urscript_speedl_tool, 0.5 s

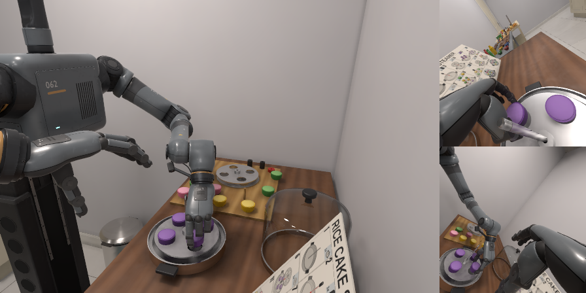R -183 212 391, 35 86 37, 60 -50 62, 96, tips 17 -13 122, 29 106 123, 6 107 125, -18 107 121. L -58 464 563, 0 100 0, -3 0 100, 27, tips 16 -15 123, 26 -73 125, 6 -45 64, -14 -42 56. Base. Camera 544, 0 35 94, 100 -1 0

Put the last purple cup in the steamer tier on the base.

speedl(in_tool([0.000, 0.000, 0.000, 0.00, 0.00, 0.00]), a=5) # right
rq_move(0) # right
set_thumb([0.000, 0.000, 0.000]) # right
set_index([0.000, 0.000, 0.000]) # right
set_middle([0.000, 0.000, 0.000]) # right
set_ring([0.000, 0.000, 0.000]) # right
speedl(in_tool([0.001, 0.005, 0.032, 0.00, 0.00, 0.00]), a=5) # left
rq_move(223) # left
set_thumb([0.000, 0.000, 0.000]) # left
set_index([0.000, 0.000, 0.000]) # left
set_middle([0.000, 0.000, 0.000]) # left
set_ring([0.000, 0.000, 0.000]) # left
set_base([0.000, 0.000, 0.000])
